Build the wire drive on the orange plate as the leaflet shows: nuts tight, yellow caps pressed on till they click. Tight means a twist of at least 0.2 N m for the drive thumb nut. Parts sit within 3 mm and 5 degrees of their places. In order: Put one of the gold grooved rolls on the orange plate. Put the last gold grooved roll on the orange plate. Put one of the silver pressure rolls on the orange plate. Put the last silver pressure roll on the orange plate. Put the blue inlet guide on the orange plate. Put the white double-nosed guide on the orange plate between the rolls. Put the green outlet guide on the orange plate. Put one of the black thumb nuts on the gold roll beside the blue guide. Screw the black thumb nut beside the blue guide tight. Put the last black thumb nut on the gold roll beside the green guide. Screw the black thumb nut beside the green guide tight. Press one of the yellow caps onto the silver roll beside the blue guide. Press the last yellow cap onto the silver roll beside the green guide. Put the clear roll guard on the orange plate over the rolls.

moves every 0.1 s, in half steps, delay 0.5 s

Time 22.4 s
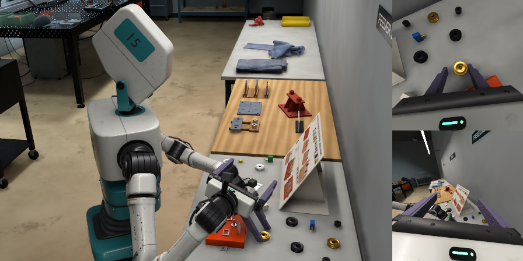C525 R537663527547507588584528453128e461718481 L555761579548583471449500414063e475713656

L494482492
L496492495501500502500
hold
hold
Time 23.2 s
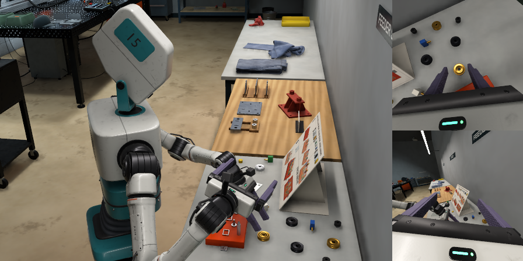C525 R537663527547507588584528453128e461718481 L553749578548583472449500414063e477710656

L508538491499502498500
L509542493
L508538494e504496499
L506528495e507492499
L506516498
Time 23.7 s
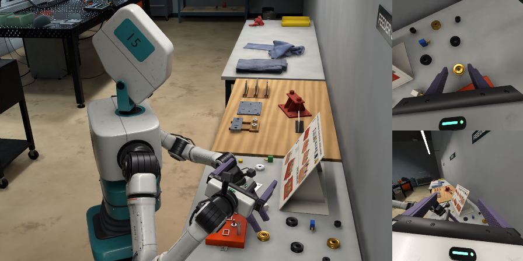C525 R537663527547507588584528453128e461718481 L554752578548583472449500414063e477711655

L500510497
hold
L500502500
hold
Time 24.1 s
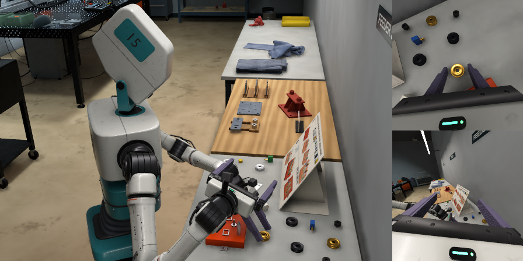C525 R537663527547507588584528453128e461718481 L556760576548583471448500414063e477711655

hold
hold
L500502500500500500460
L500502500500500500460
L500502500500500500460
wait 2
L500502500500500500460
L500502500500500500490
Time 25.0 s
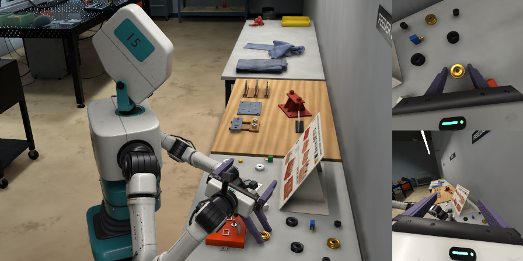C525 R537663527547507588584528453128e461718481 L556761576548583471448500414063e477711654

L500502500500500500490
L500502500500500500490
hold
hold
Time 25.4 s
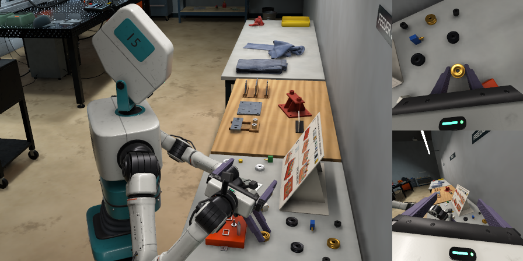C525 R537663527547507588584528453128e461718481 L556761576548583471448500414044e477711654

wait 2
L498482501500498500500
L493462508500496500500
L477452523500488500500
L460454539500480500500
L448456551500476500500e495494549
L440460557501474502500e496488554
L437462559501472502500e499482551
L439462558501472502500e505472549
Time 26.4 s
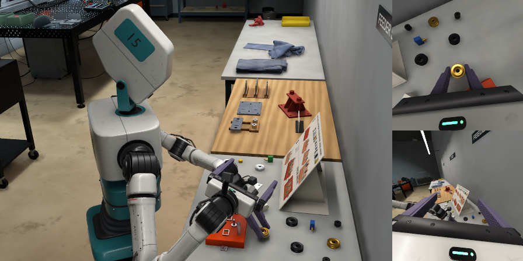C525 R537664527547507588584528453128e461718481 L552754579550583474454500411044e477710657

L439462558501472502500e513458549
L439464558501472502500e517446548
L440470557501472502500e516448540
L447482549501476502500e512456531
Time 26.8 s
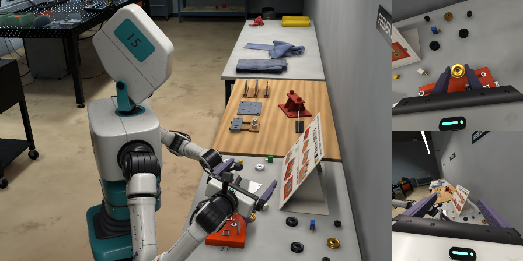C525 R537663527547507588584528453128e461718481 L541746590554582483470500404044e475709668

L465508533501484502500e507468522
L484528518501492502500e504478515
L493526508e501492507
L498514504500498500500e500500503
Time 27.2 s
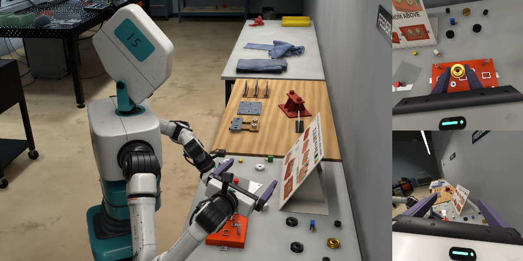C525 R537664527547507588584528453128e461718481 L526738604556583496493500400044e478699679

L500506500
hold
hold
hold
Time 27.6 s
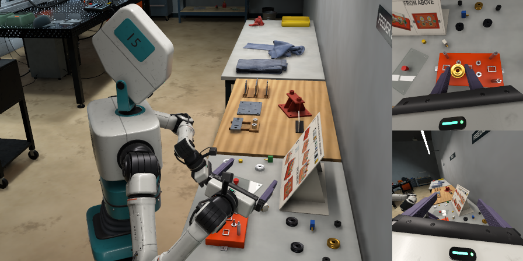C525 R537664527547507588584528453128e461718481 L522742608556583500499500400044e479694682

hold
L500500500
L498504501500502500500
L498508501
L500506500
L501506502499500498500
L500506500
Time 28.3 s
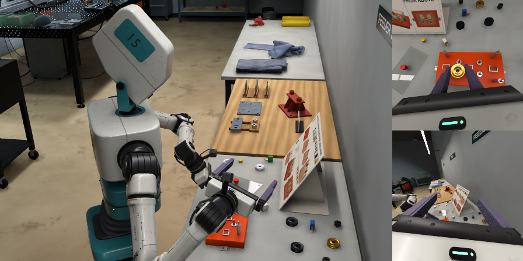C525 R537663527547507588584528453128e461718480 L522743608556583500499500400044e479695682

L500508500
L498510501
L498510501
L500508500
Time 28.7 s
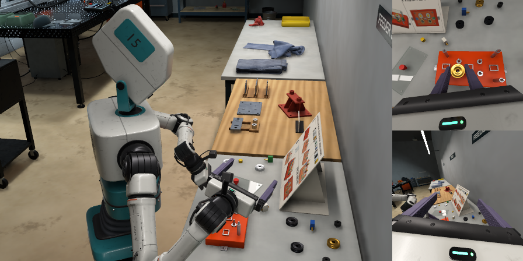C525 R537663527547507588584528453128e461718480 L522744608556583499498500400044e478695683

L500508500
L500508500
L500508500
L500510500
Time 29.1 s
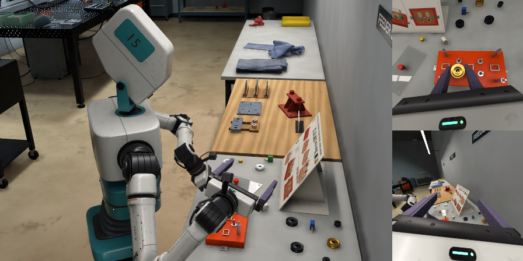C525 R537663527547507588584528453128e461718480 L522746608556583499498500400044e477696683

L500510500
L500510500
L500510500
L499510498
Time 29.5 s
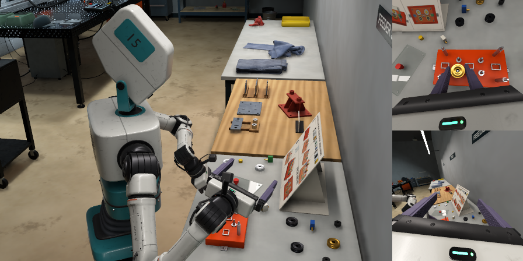C525 R537663527547507588584528453128e461718480 L522748608557582499498500400044e477697683

L499508498
L499508498
L497506500
hold
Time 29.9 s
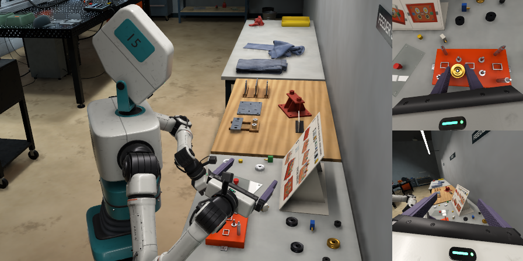C525 R537663527547507588584528453128e461718480 L522751608557582499498500400044e476698683

L499500498
hold
hold
L499500498500500500514
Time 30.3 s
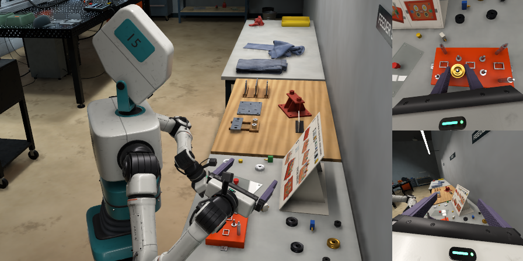C525 R537663527547507588584528453128e461718480 L522753608557582499498500400044e475699683

L499500498500500500510
hold
hold
hold
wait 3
